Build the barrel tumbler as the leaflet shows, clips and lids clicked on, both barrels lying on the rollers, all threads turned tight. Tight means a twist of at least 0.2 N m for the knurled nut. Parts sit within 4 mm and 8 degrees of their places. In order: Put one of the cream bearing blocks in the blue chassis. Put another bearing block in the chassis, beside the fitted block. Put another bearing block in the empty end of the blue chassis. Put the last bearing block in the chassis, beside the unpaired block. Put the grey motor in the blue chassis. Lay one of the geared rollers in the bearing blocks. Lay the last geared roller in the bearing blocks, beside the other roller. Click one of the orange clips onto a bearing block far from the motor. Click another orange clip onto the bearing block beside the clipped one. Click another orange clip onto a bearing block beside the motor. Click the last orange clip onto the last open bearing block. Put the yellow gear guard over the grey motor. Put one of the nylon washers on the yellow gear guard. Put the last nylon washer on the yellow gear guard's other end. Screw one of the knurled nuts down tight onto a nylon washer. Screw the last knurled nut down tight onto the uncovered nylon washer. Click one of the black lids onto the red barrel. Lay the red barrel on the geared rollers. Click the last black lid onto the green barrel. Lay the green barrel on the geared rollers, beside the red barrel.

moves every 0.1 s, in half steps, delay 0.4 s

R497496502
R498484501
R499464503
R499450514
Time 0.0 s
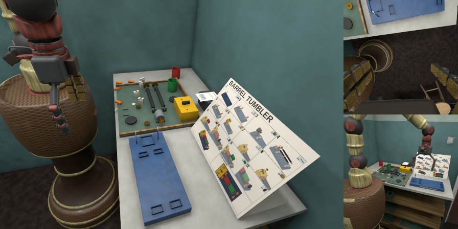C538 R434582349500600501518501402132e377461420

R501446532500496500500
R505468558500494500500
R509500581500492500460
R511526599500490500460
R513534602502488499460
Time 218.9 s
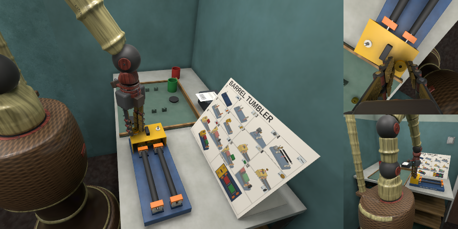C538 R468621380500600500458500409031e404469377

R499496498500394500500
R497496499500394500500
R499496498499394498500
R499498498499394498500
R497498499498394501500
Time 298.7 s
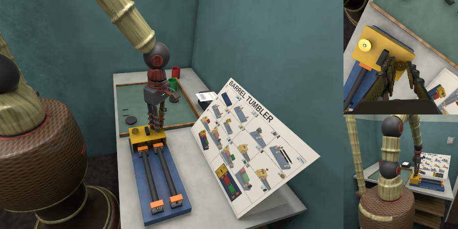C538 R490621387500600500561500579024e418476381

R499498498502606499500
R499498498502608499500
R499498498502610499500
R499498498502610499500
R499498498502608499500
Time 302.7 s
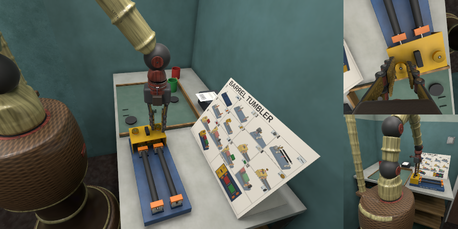C538 R490622385500600500400500496025e419476380

R498496497502532499500
R496496498500538500500
R496496498500540500500
R496496498500540500500
R496496498500540500500
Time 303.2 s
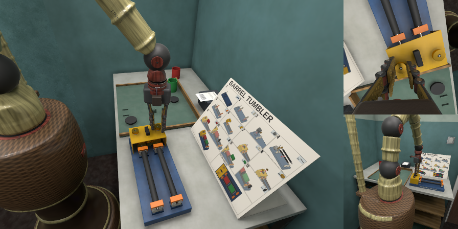C538 R490622385500600500400500503025e418476380

R496496498500540500500
R496496498500540500500
R496496498500540500500
R496496498500540500500
R497496499502540499500
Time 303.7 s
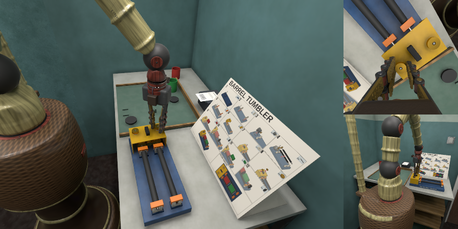C538 R490622385500600500408500540025e418476380

R497496499502540499500
R497496499500540500500
R496496498500540500500
R495496499500540500500
R493496497500540500500
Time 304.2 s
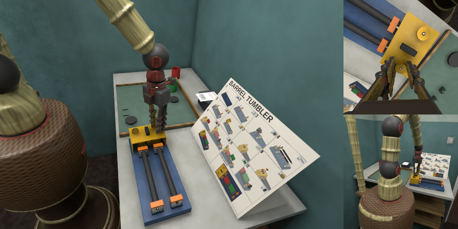C538 R489622386500600501427500568025e418475380

R492496495498540501500
R491496496498538501500
R490496495498524501500
hold
R487496494499504503500
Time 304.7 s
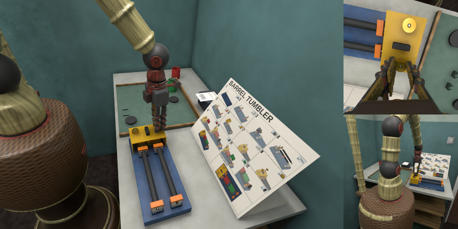C538 R490622387501600501455500589025e417475380

hold
R487496494499502503510
hold
R487496494499502503500
hold
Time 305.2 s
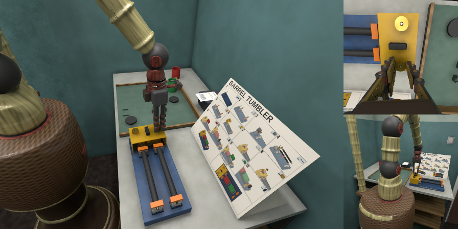C538 R490622387501600500464500593024e417475380

hold
hold
hold
hold
R503500501
hold
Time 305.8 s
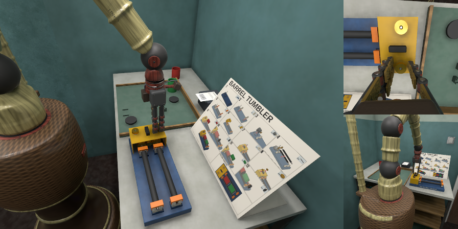C538 R488621386501600500465500594035e416475380

hold
hold
hold
R499476498
R499456503500498500536
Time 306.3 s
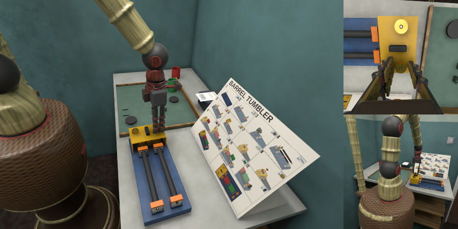C538 R489621386500600500465500594035e417475380

R504454519497484499500
R507472538495466499500
R513492560493448497500
R516506577492436498500
R518512583489430497500
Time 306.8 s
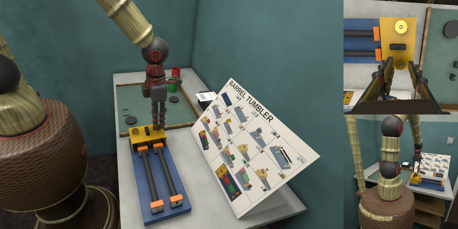C538 R489615388500600500460501592035e414473381

R517514586491430496500
R516512584491430496500
R516512581492430498500
R518512580490428499500
R516514581489430497500
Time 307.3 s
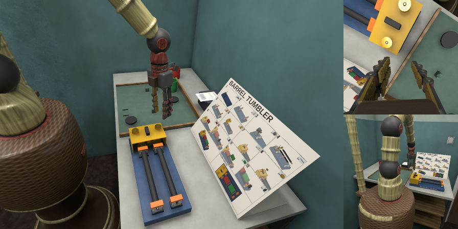C538 R494617407505600492418508556059e417475391

R518512583489430497500
R518510583489430497500
R518512583489430497500
R516512581489430497500
R519512582487432498500
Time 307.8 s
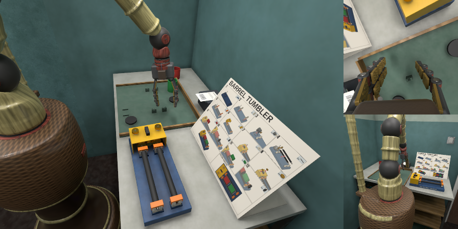C538 R499621429513598487401512494071e421481404

R519512582486432497500
R516514581486432497500
R515510580486432497500
R515508571486440497500
R511508557489452497500
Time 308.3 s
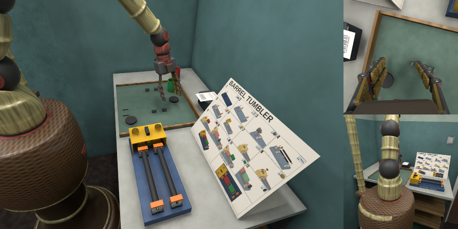C538 R504625452523596486425508435071e424488417

R507514535495468499500
R503516517499484498500
R499512503
R499502498502498499500
hold
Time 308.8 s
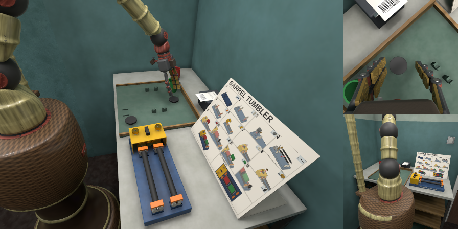C538 R508629469530595488464500407071e426494426

R498496497500500500500
R496496498
hold
hold
hold
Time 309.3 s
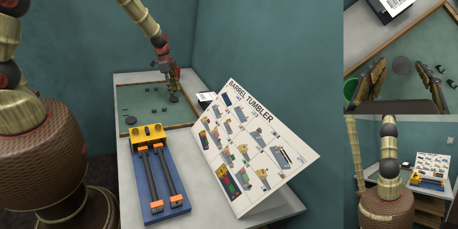C538 R508631469531595489467500406071e426495427

hold
R500496496
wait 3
R498508497
R498522497
R498534497
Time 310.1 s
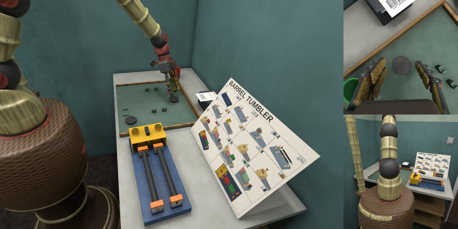C538 R509631469531595489467500406071e426495427

R498534497
R498528497
R498518497
R499506498
R498500497
hold
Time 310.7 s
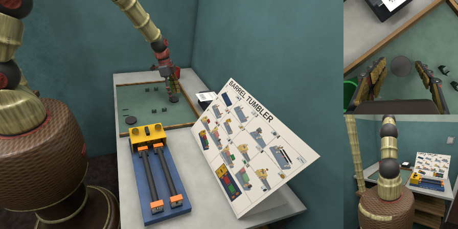C538 R508638469530595489466499406071e429499429

R498496497500500500475
hold
hold
hold
hold
hold
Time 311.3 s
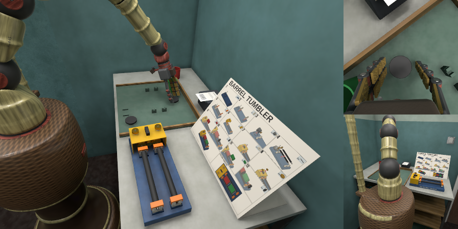C538 R508640469531595489467500406071e429500429

hold
hold
hold
hold
hold
